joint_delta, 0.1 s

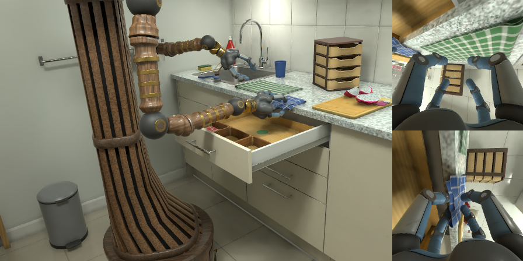R joints -66 -18 37 106 -17 -13 73, 673 -27 917, 89 41 -17, 41 -59 69, 29, tips 0 -25 178, 23 0 177, 0 23 177, -23 0 177. L joints 96 56 -117 137 17 -58 4, 603 290 1019, 76 -15 -64, -38 70 -61, 72, tips 0 46 179, 46 0 179, 0 -46 179, -46 0 179. Torso joints 455. Base. Camera 101 -1552 1413, 9 93 -35, 99 -13 -8

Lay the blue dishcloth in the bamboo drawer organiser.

R502499496505496495498502t500499501i502500501m500502501r498500501 L500500500500500500500501t500500500i500500500m500500500r500500500
